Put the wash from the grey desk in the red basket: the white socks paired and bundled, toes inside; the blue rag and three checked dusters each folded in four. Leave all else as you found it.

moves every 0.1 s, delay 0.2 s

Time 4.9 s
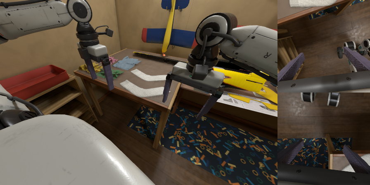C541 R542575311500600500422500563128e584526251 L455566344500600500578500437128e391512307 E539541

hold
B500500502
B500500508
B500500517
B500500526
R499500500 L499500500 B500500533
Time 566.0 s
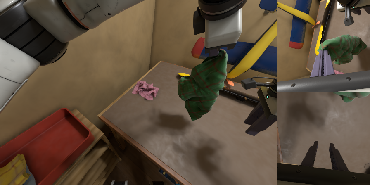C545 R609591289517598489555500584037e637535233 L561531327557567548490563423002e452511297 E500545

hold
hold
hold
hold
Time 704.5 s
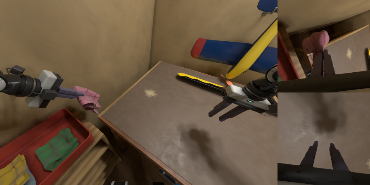C545 R594603308487599506410486542039e636537237 L422588330533576555553436556004e361537225 E500545

L470516476501497494500
L476517471500499497500
L480516471499500498500e507501468
L483514474
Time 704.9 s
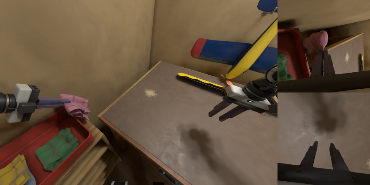C545 R594603308487599506410486542039e636537237 L406595319538571560542429557004e363535207 E500545

L490508485
hold
hold
hold
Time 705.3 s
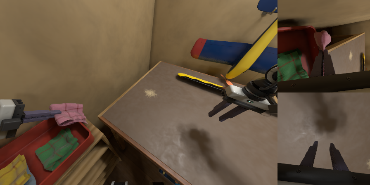C545 R594603308487599506410486542039e636537237 L402599312539571559541429558004e365535200 E500545

hold
hold
L500500500
hold
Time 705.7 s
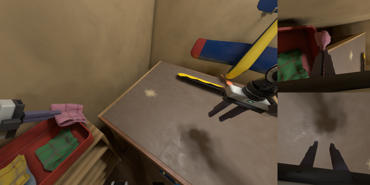C545 R594603308487599506410486542039e636537237 L402599312539571559541430558004e365535200 E500545

L499501499
L494505492
L489510485499500499500
L486515479498500499500
L484517477
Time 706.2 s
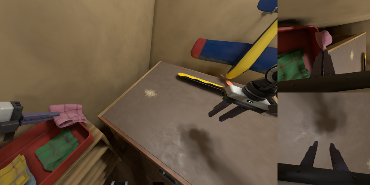C545 R594603308487599506410486542039e636537237 L398602308539571558541430558004e366535197 E500545

L485518477498500500500
L486518479497500501500
L486518480497500502500
L486519480497500502500
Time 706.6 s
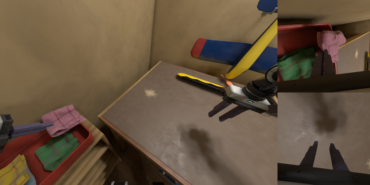C545 R594603308487599506410486542039e636537237 L393609299539573556541432560004e369536190 E500545

L486519479496500502500
L486519479496500503500
L486518480496500503500
L488516482497500502500e504502492
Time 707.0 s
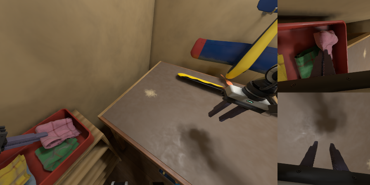C545 R594603308487599506410486542039e636537237 L386618290536577553544436563004e371535186 E500545

L493510489e503504495
hold
hold
hold
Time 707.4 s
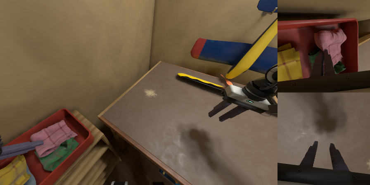C545 R594603308487599506410486542039e636537237 L383622285535579551545439565004e373536184 E500545

hold
L507498511
L514495520
L515492522
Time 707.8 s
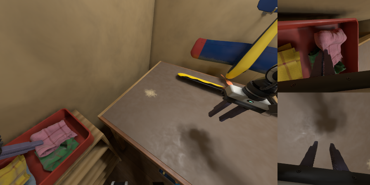C545 R594603308487599506410486542039e636537237 L385621288535579551545439565004e372536186 E500545

L513488519
L512482517
L511478516
L510476515
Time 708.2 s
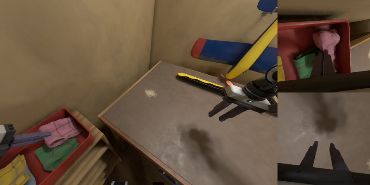C545 R594603308487599506410486542039e636537237 L390616296535579550545439565004e368534192 E500545

L509476513
L509476513498500501500
L509475513497499502500e495501513
L508475512496500503500e495502516
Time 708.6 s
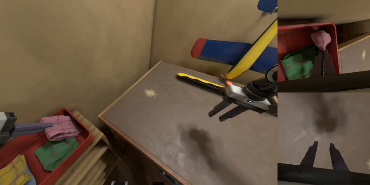C545 R594603308487599506410486542039e636537237 L395604302533581549546441566004e367532196 E500545

Re500501500 L507474510495500504500e494501519
L506473507492500505500
L504470507491500506500
L503474505490500506500
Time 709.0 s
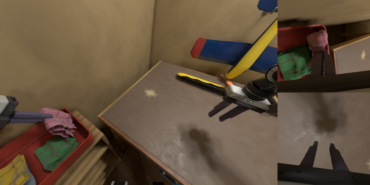C545 R594603308487599506410486542039e636537237 L398592306527587541550451572004e364533204 E500545

L502477504491500506500
L501486502494500504500
hold
hold
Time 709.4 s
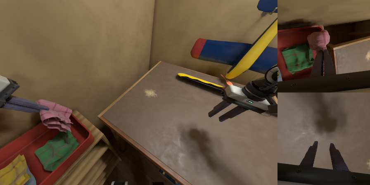C545 R594603308487599506410486542039e636537237 L399584308521593531553463576004e362534216 E500545

L500500499
hold
hold
hold
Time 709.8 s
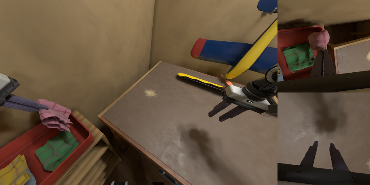C545 R594603308487599506410486542039e636537237 L399584308521593531553463576004e362534216 E500545

hold
hold
hold
hold
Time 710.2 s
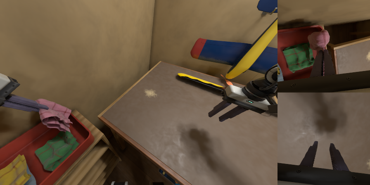C545 R594603308487599506410486542039e636537237 L399584308521593531553463576004e362534216 E500545

hold
hold
hold
hold
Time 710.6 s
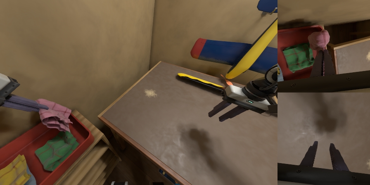C545 R594603308487599506410486542039e636537237 L399584308521593531553463576004e362534216 E500545

hold
hold
Le501496499
Le501492499
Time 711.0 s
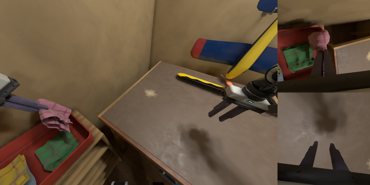C545 R594603308487599506410486542039e636537237 L399584308521593531553463576004e362534216 E500545

Le501491499
Le501491499
Le501491498
Le501490498
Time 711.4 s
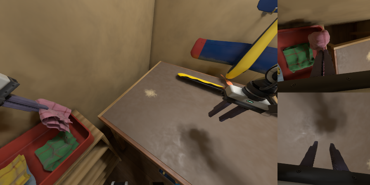C545 R594603308487599506410486542039e636537237 L399584308521593531553463576004e362530216 E500545

Le502487499
Le502487498
Le503485499
Le503484499
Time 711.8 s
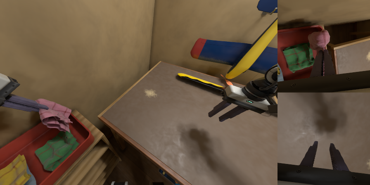C545 R594603308487599506410486542039e636537237 L399584308521593531553463576004e363525215 E500545

Le504482499
L499500499e505482500
L497500495497500502500e503489503
L493499490493500505500
